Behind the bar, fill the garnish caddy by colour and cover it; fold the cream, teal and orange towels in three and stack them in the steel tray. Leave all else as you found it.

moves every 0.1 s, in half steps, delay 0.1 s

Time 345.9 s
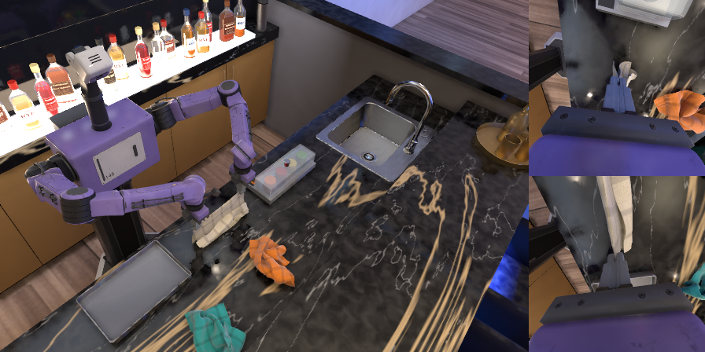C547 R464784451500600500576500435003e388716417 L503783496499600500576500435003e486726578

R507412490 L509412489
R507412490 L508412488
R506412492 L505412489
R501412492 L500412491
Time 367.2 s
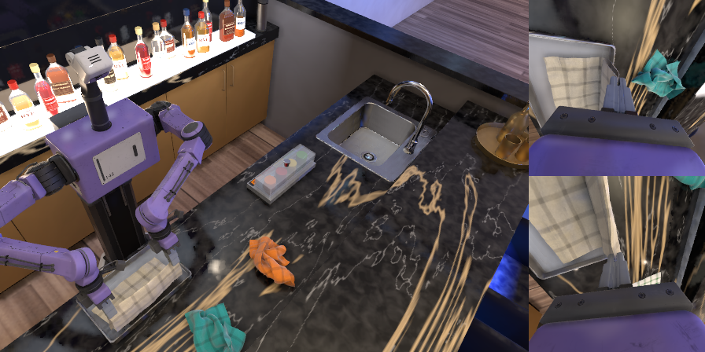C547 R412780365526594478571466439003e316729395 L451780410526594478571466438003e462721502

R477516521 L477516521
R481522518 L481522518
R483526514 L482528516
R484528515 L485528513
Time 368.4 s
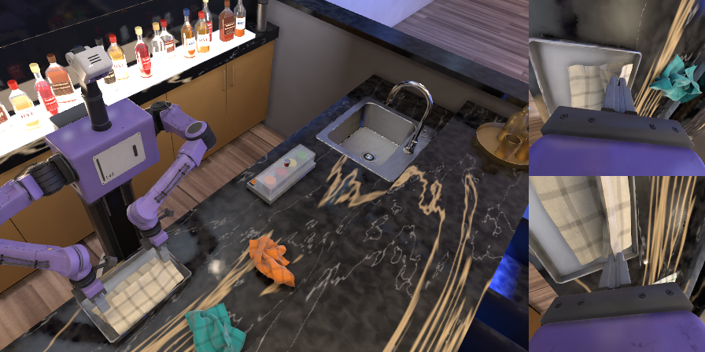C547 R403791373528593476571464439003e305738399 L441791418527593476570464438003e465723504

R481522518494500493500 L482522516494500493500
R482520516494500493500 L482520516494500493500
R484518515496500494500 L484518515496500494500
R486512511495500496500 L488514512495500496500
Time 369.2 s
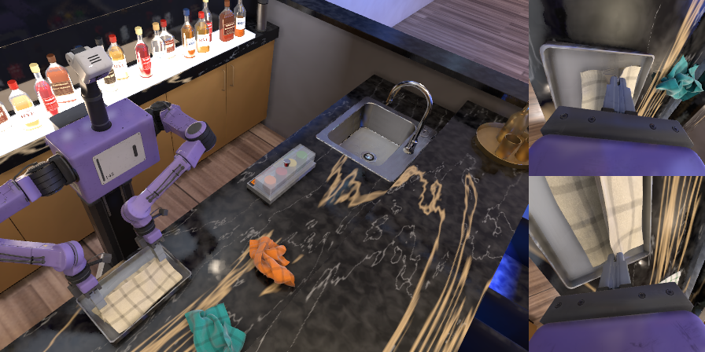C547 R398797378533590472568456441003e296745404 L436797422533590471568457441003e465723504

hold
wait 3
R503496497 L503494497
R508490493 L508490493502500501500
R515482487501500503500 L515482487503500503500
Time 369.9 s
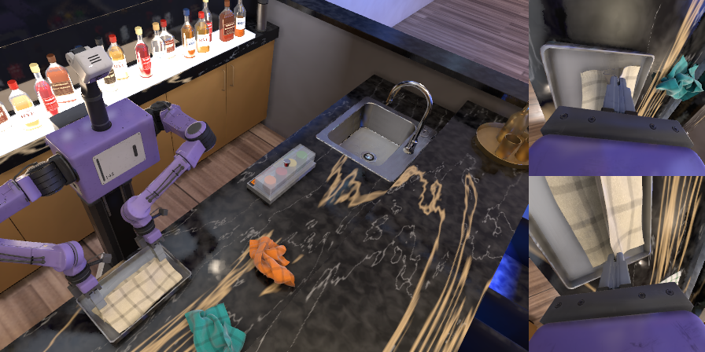C547 R398797377533590472568456441003e296745404 L437797422533590472568457440003e465723504

R521478483503500503500 L520480485
R523476482504500506500 L523476482504500506500
R524476480505500504500 L524476480
R523474479505500504500 L523474479505500504500
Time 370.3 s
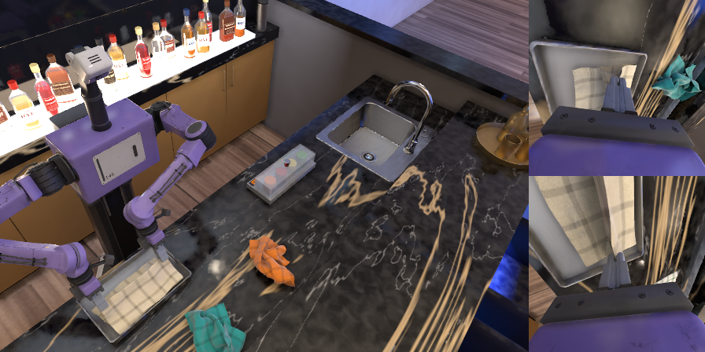C547 R401793374531591473569459441003e300741401 L440794420531591473569459440003e465722504

R523474479503500503500 L523476479503500503500
R523474479503500503500 L523474479503500503500
R524476480503500503500 L524476480503500503500
R524476480 L524474480
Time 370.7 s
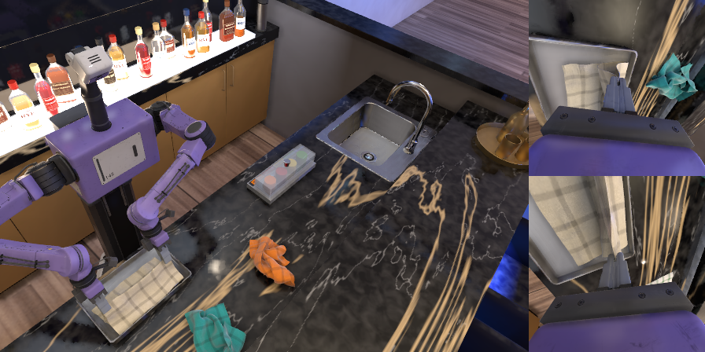C547 R405789371529593475570462440003e305737398 L444789416529593475570462439003e464722504

R525476478501500503500 L524476480503500503500
R523476478501500503500 L525476478
R523476478 L523476479
R522478481501500503500 L523478479502500501500
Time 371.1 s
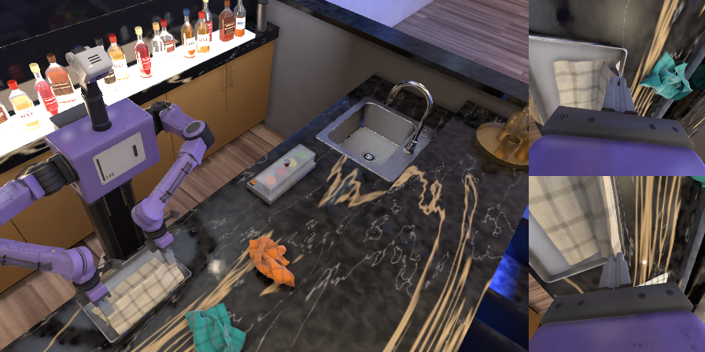C547 R409785368527593477571464439003e311733396 L448785413527594477570465438003e463722503

R521480483502500501500 L521480483
R517484486 L517484486
R513488491502500501500 L513488491
R507492494
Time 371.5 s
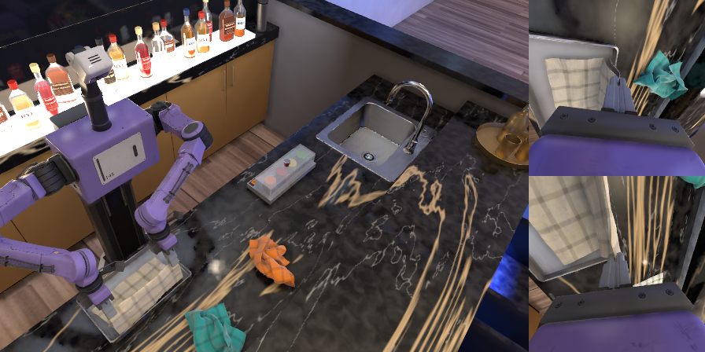C547 R413782364526594478571465439003e316729395 L451782409526594478570465438003e462722502

L503496497500500500500
hold
R500500500
hold
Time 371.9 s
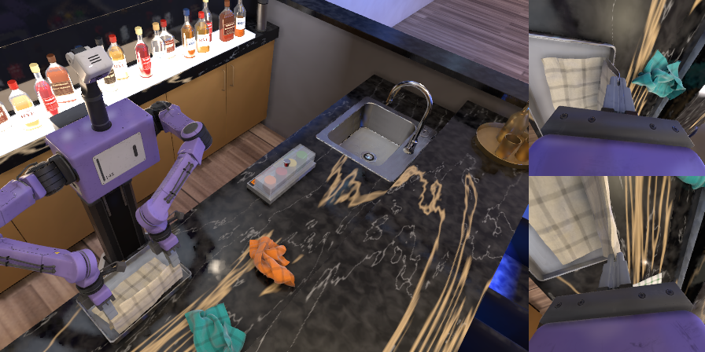C547 R413781364526594478571466439003e317729395 L452782409526594478570465438003e461722502

hold
hold
hold
hold
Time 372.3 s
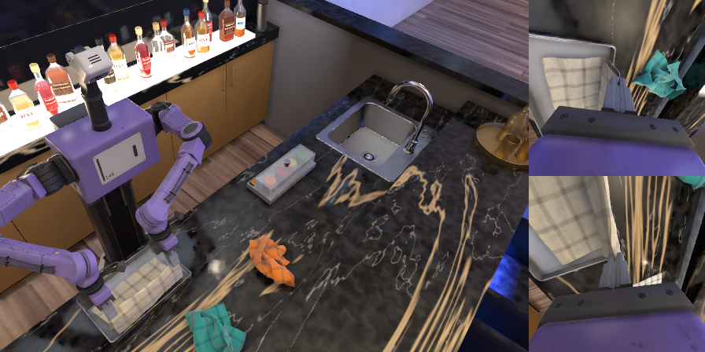C547 R413782364526594478571466439003e317729395 L452782409526594478570465438003e461722502

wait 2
R499506502 L499506502
R497512503 L497512503
R492520507 L492520507
R489524510 L490524508
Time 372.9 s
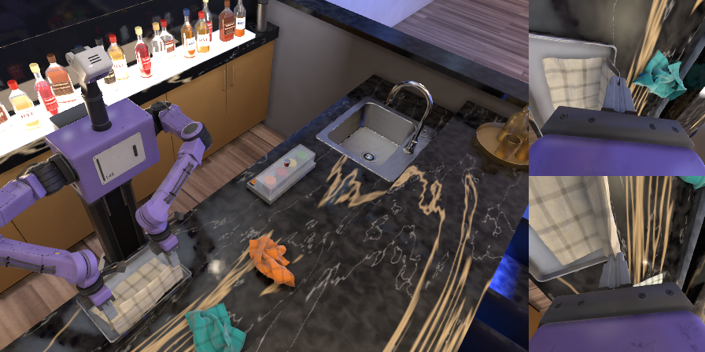C547 R413783364526594478571466439003e317729395 L452783409526594478570465438003e461722502

R487526514 L485526513
R484524515498500499500 L484526515
R484522517 L484524517
R482522516 L484522517498500499500
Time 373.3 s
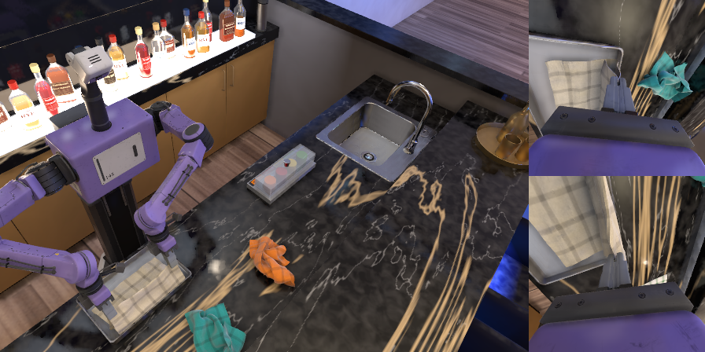C547 R410787367526594477571465439003e313731396 L449788412526594478570465438003e463724502

R482522516499500497500 L481522518
R482522516497500497500 L481522518497500497500
R482522516 L481522518497500497500
R482522516495500496500 L482522516495500496500
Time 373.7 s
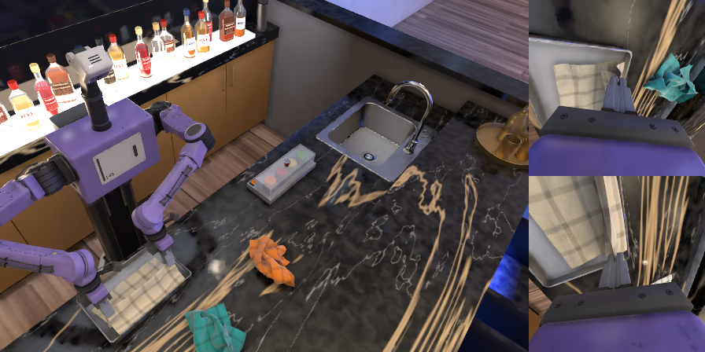C547 R407791369528593476571464439003e310734397 L446791414527593476570464439003e464724503

R482522516495500496500 L482522516495500496500
R482522516496500494500 L484522515495500496500
R482520516496500494500 L484520517496500494500
R482520516494500493500 L484520517494500493500
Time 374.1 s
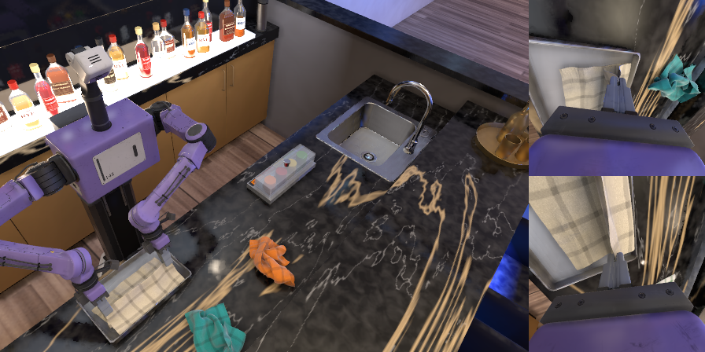C547 R404795371530592474570460440003e306737398 L443795417530592474569460439003e465724503

R482520516494500493500 L482520516494500493500
R482522516493500492500 L482520516494500493500
R482520516493500492500 L482520516494500493500
R482520516493500492500 L482520516494500493500
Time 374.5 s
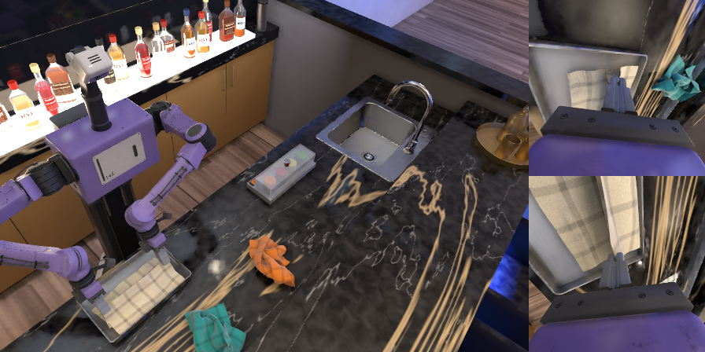C547 R401799374534589471568455442003e299743402 L440798419534589471567455441003e465725503

R482520516493500492500 L482520516493500492500
R482520516493500492500 L482520516493500492500
R482520516493500492500 L482520516493500492500
R484518517493500492500 L484518517493500492500
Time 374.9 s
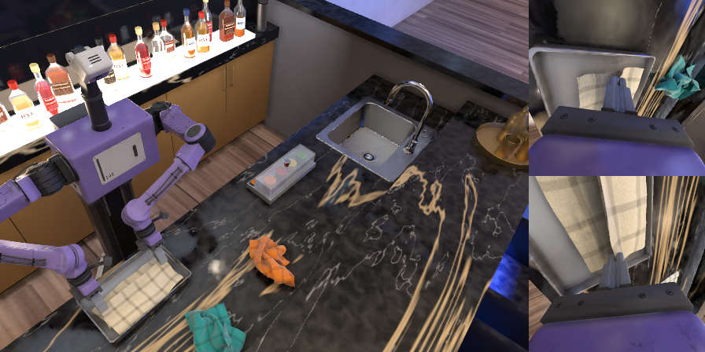C547 R398801377538587467566450444003e295746405 L437801422537587467565450443003e464725503

R484518517493500492500 L482518516493500490500e501520494
R482518516493500492500 L481518518493500490500e505532494
R482518516493500492500 L481520518493500490500e508548493
R482516516493500492500 L481518518493500492500e507546494
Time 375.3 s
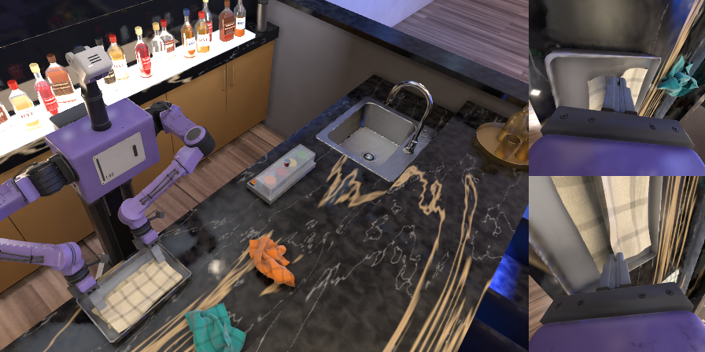C547 R395805380542583464563444446003e289752410 L434805425542583464562444445003e464729502

R482516516493500492500e472518533 L484516517493500492500e506542496
R484512517494500493500 L483512514494500493500e505534498
R486510511494500493500 L486510511494500495500e502528496
R491506509 L490508508e503522499
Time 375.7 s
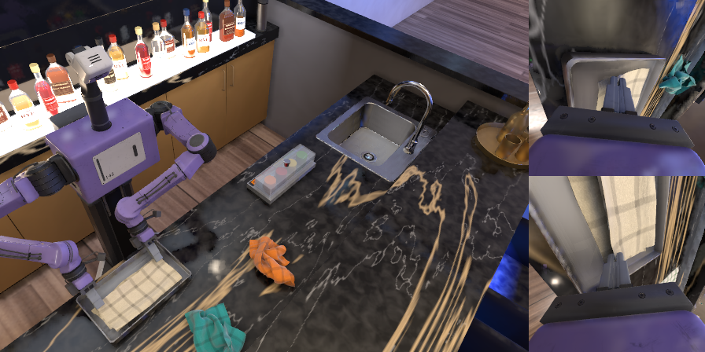C547 R392807382546580461561440448002e284755416 L431807427546580461560440447003e465735501

R494504504 L496504505497500497500e499514497
R498502504 L498502504
hold
hold
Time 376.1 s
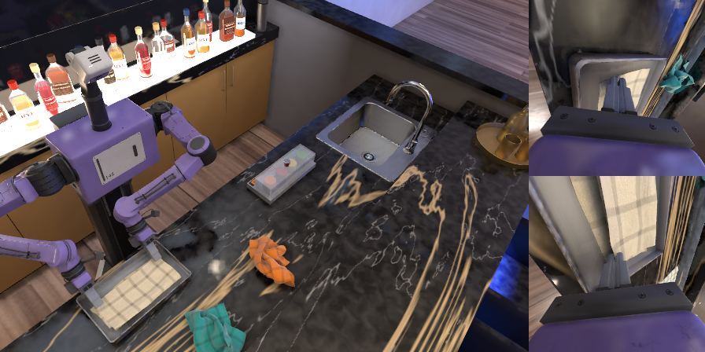C547 R391808383547579460560439449002e283756417 L430808428547579460559438448003e465737501

hold
hold
R501498498500500500510 L503498499500500500507
R502496496500500500515 L503496497500500500515e504512502
R503494497 L503494497e505516502
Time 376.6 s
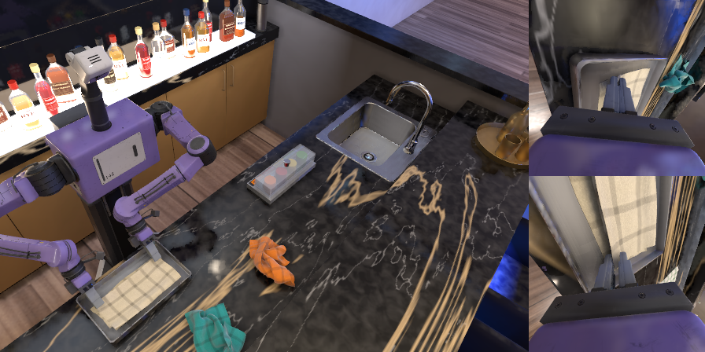C547 R391808383547579460560439449017e283756417 L430808428547579460559438448016e465737501

R503494497 L503494497e505518502
hold
hold
R500498500
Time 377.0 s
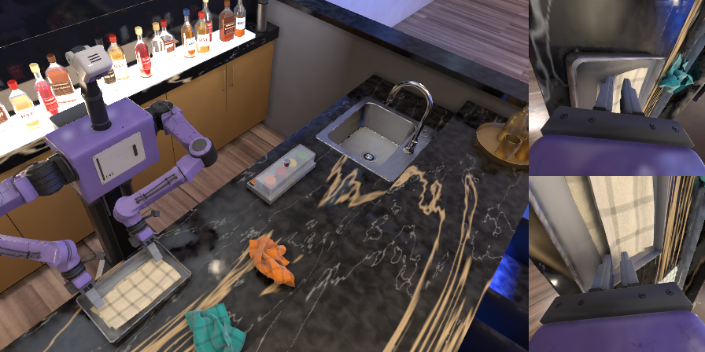C547 R392807382547579460560439449018e284755416 L431807427547579460559438448018e466739501

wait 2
R492492507500500500503 L492492507500500500503e505506504
R485482513500500500505e483516523 L484482515501500503505e507512503
R478468519503500503500e482512525 L477466521505500504500e508512506
R482464516505500504500 L477454522506500507500e506508505
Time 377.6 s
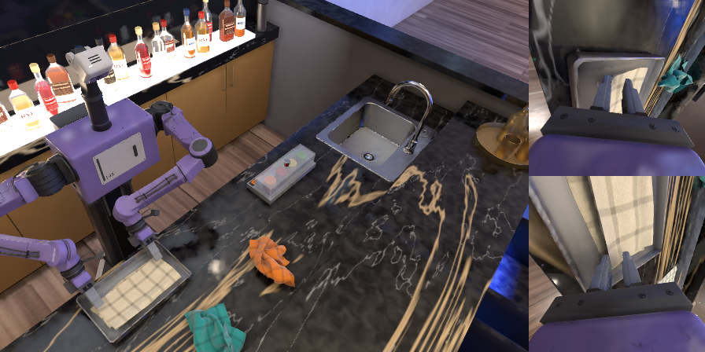C547 R391806383547579460560439449023e282756418 L430806428547579460559438448023e467740502

L482462516506500507500e505504504
R497490503
R500498500
hold
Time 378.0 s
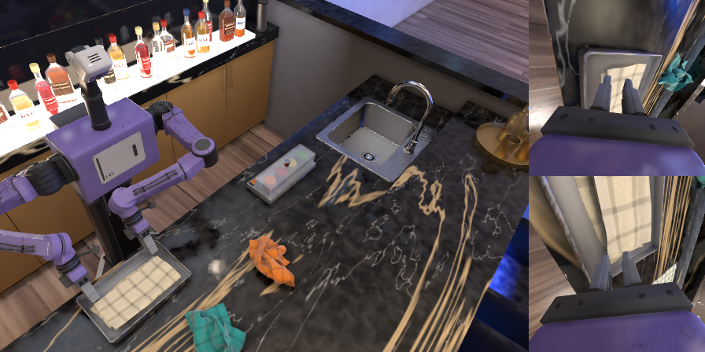C547 R389801385545581462561441448023e281757420 L427800431543582462561442446023e468741503

hold
hold
hold
R503486499505504502500 L504486500503500503500
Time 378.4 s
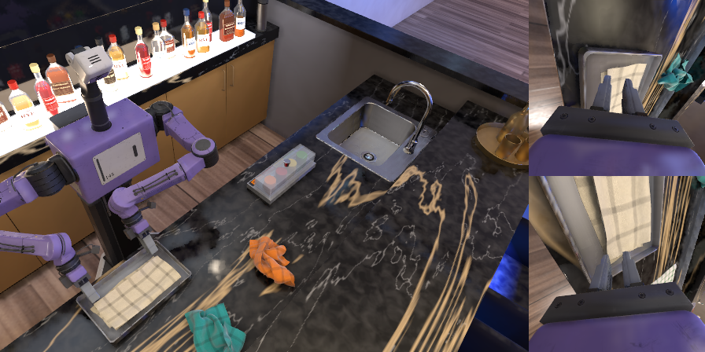C547 R388801385545581462561441448023e281757420 L427800431543582462561442446023e468741503

R505470498513510506504 L507470499506502507504
R511446494520518509500 L512446499508502512500
R515434496525522512503 L514434502510504516500
R522426495526526510500 L517426506511504518503
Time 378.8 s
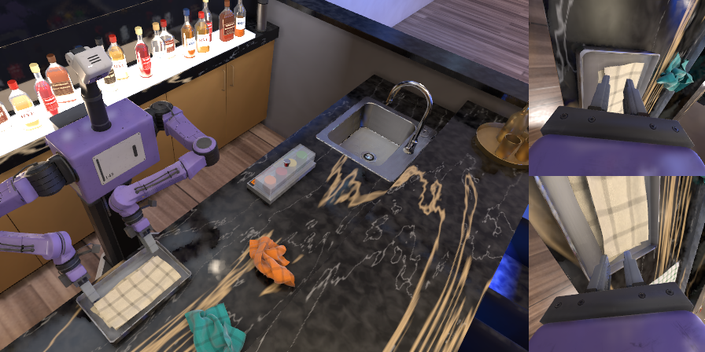C547 R389797385541584464560445441027e283755417 L427796431541584464563446444027e469740504

R528430495528530506500 L521426507511506520505
R536444494522534499500 L524430511507506519500
R541458492518536495504 L526438514503506517503
R547470493514538493500 L530446520501506516500
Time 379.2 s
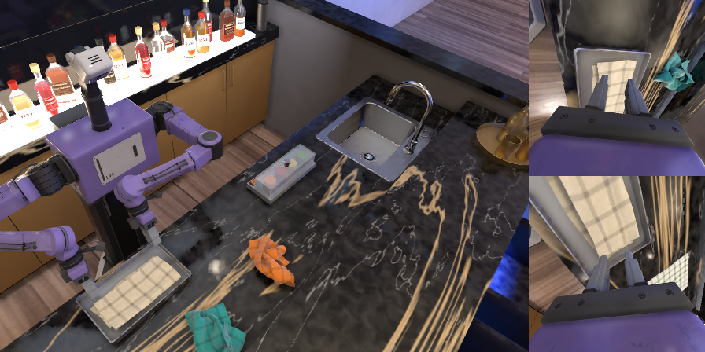C547 R393786384533590472551458425030e292747407 L431783432530590468567456440032e473736509

R553474494513540491500 L533452524500506515500
R558478498511540490500 L536458527497506516500
R562480499509540489504 L539462531493506515504
R565482501509538489500 L542464534493506515500
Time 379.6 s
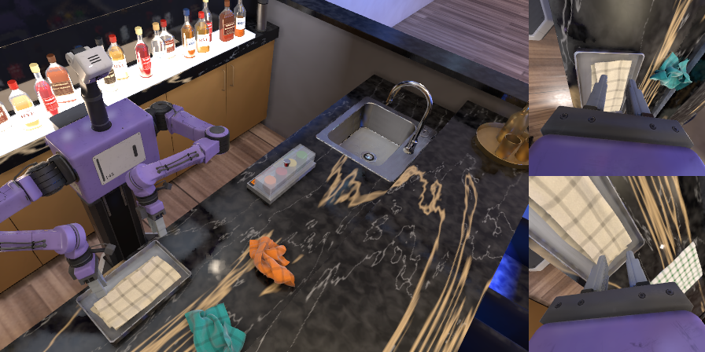C547 R402781383530591472530463412034e302739400 L436775435520592467568462437035e479736516

R568482500509538489500 L544466538492506514500
R572484502510538487500 L546468539491504516500
R573486504510540487503 L547470541490504517504
R576488506510540487500 L548470544490506517500
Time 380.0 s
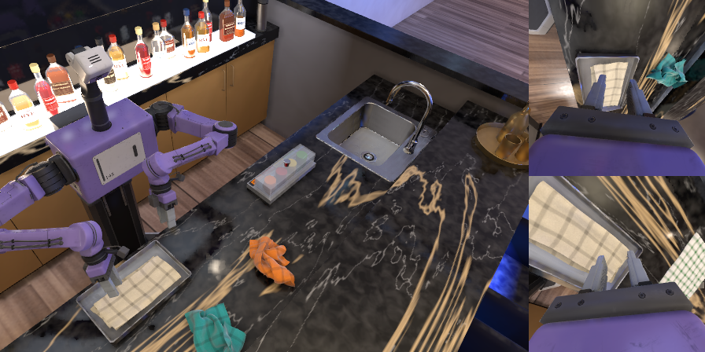C547 R413778383529591471508467406038e313731396 L443769441511592462569465437039e485738528

R578488507509540489500 L551470547488506517500
R580488508509538489500 L552470550485506518500
R580490508509540489500 L553470553485506518504
R582492509509540489500 L554468555485506519500
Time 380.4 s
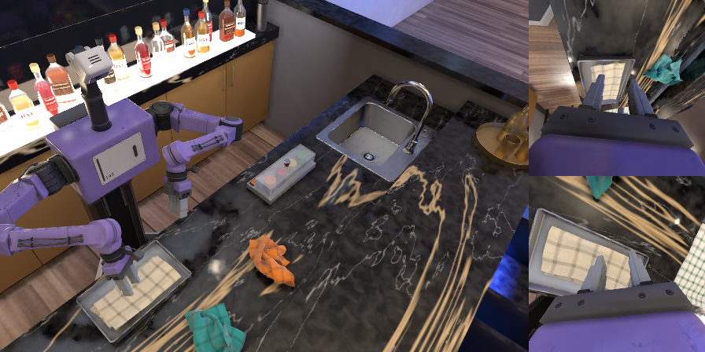C547 R426776384528591469483473405041e327726393 L451764449501589455570468437043e490743542

R584494509508540488503 L555466558485506519500
R584494509508538488500 L556464561484506521500
R585494510508538488500 L557462563483506523505e491512606
R585498510508538488500 L558458566482506525500e485496616
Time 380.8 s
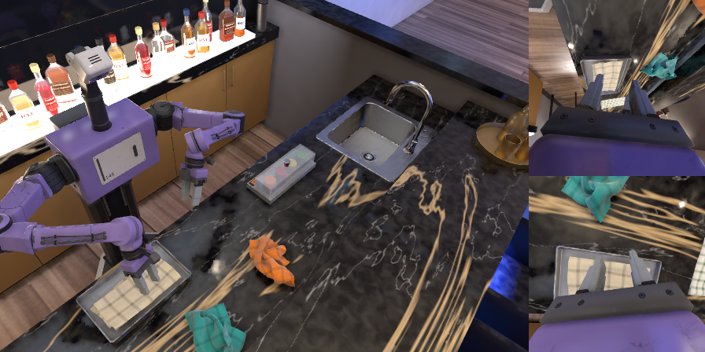C547 R441775385527591467458481411044e345722394 L461758460488583446572470437052e491749563

R586502513506540487500e590506515 L561454569481506527500e474482620
R587510517506538487500 L562452572479506526500e469472622
R586516524506538487500 L563452575477506527505e460472616
R583522525503536488500 L563452575476506529500e457480605
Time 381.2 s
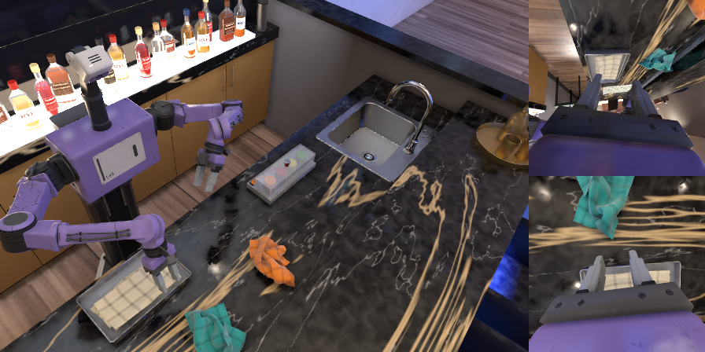C547 R454775387525591466440487421044e357723396 L470751470476576439574473438052e488746579

R583528525503534488500 L563452575474506528500e455484589
R580534523502532490500 L562454576474506528500e455488576
R578538518502530490500 L564454577473506530503
R572544511502526490500 L565452575473508530500
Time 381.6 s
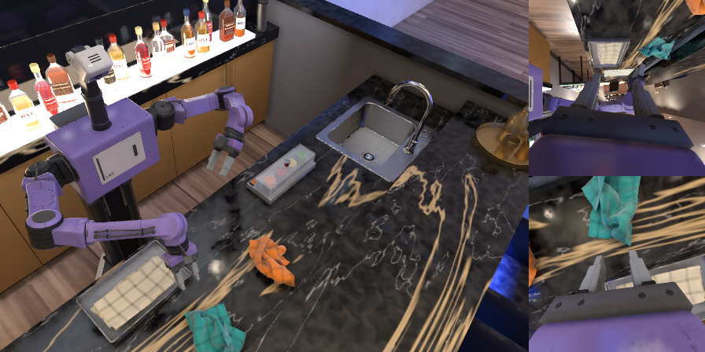C547 R468780392523590463424493435044e372725401 L481743483463561430575476439057e480743595

R568550500501522492500 L563450575473508531500
R559558485501518492500 L560450571473508531500
R554566474501514494500 L555450567474508532500
R544574467501510494500 L547456556478508529500
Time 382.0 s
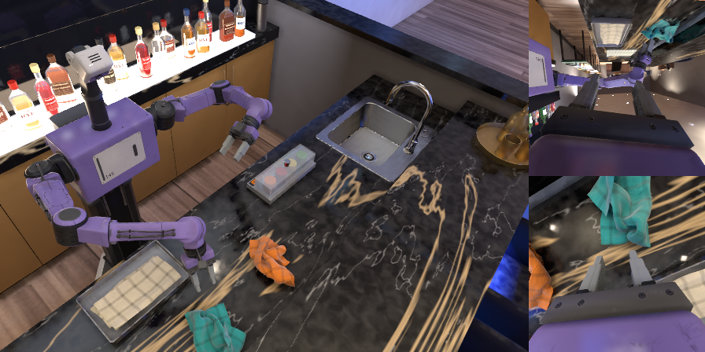C547 R481789392522590461415498448044e387733409 L493734497449539423577480439060e474742603

R535576466500506496500 L537462545482506525500
R524566471 L525472531487504518500
R517550477 L517480521490504513500
R508528486 L508488512
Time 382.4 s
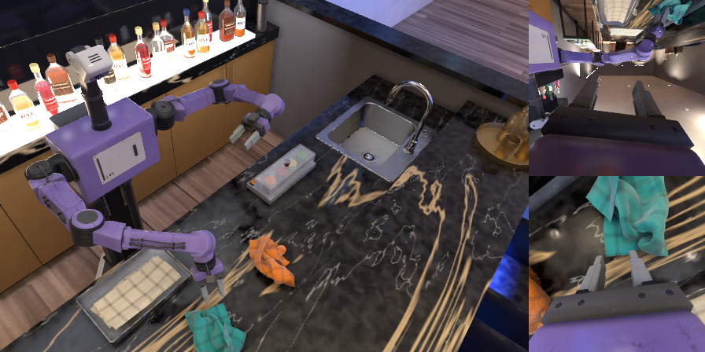C547 R487800388522590461413500451044e391740413 L499728504443525422577485439060e474742604

hold
hold
hold
R501504498500502500500
R502510495
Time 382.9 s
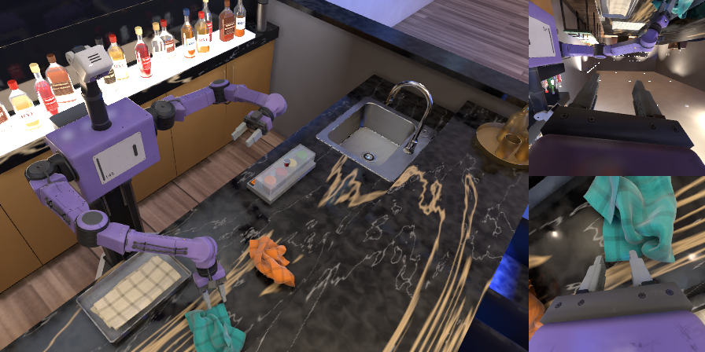C547 R488803386522589461413500451044e393742414 L500727506441521422577485438060e474742603

R506518492500504500500
R506522487
R507524485500504500500
R506522487500504500500
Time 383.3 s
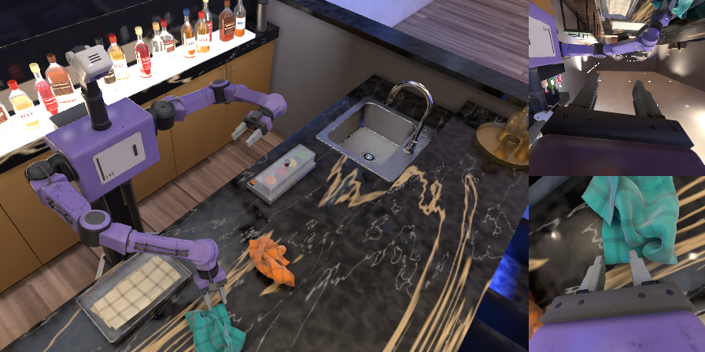C547 R489806385522589461412500453044e394744416 L500727506441521422577485438060e474742603

R505518489
R505512494
hold
hold
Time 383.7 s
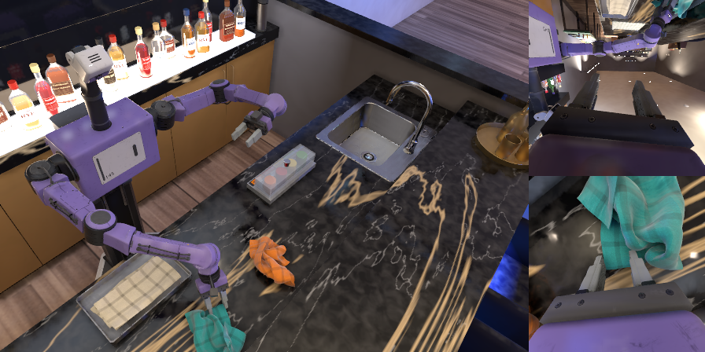C547 R490809383521589460411500454044e396747419 L500727506441521422577485438060e474742603

hold
hold
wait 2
R501502498
R501506498
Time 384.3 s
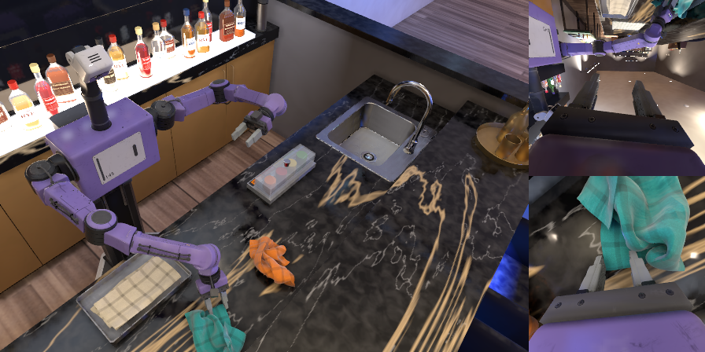C547 R490809383521589460411500454044e397747419 L500727506441521422577485438060e474742603

R502508496
R502508496
R502506496
R502506496500500500497
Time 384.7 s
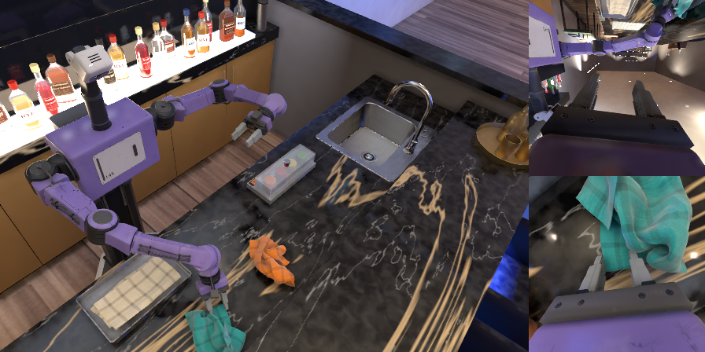C547 R490810383521589460411500454044e397748420 L500727506441521422577485438060e474742603

R499506497500500500509
hold
hold
R502508496500500500490
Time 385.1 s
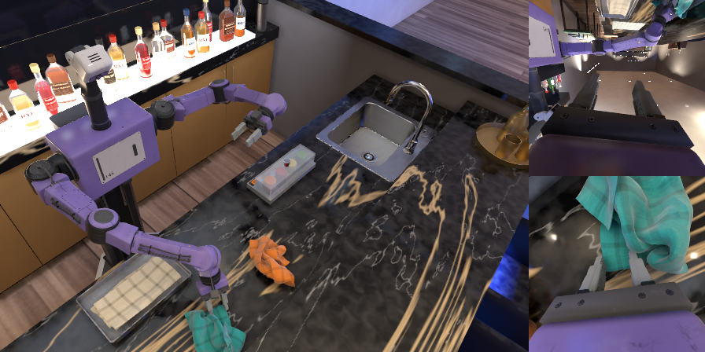C547 R490811382521589460411500454042e398748420 L499727506441521422577485438060e474742603

R500508496500500500490
R501506498500500500490
R501508498500500500495
hold
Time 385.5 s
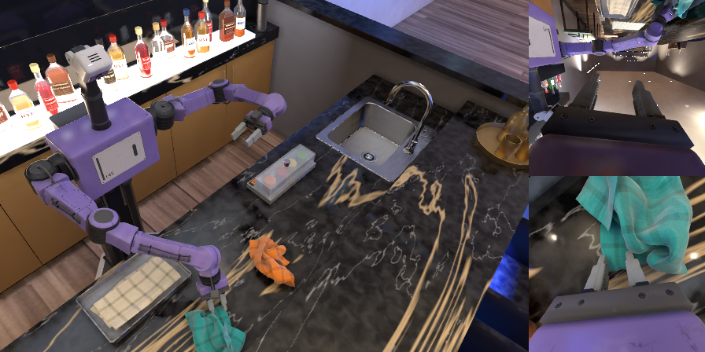C547 R490811382521589460411500454031e398749421 L499727506441521422577485438060e474742603

hold
R501508498502500501490
R501508498502500501490
R501508498502500501497
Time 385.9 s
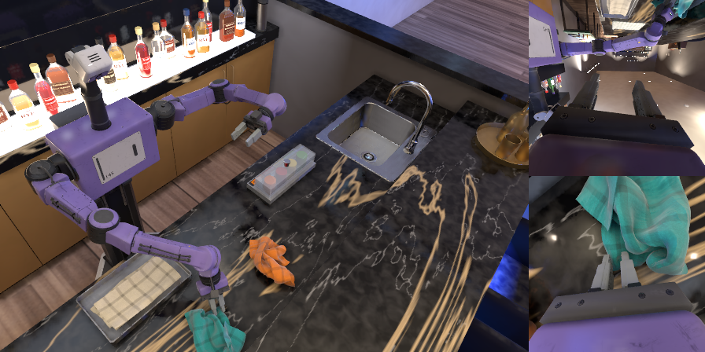C547 R490811382521589460411500454018e398749421 L499727506441521422577485438060e474742603

hold
R500508500500500500492
R500508500500500500492
hold
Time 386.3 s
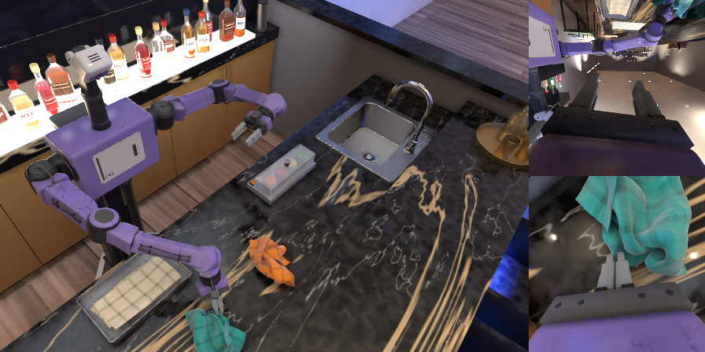C547 R490811382521589460411500454006e398749421 L499727506441521422577485438060e474742603

R501508498
hold
hold
R500510500500500500495
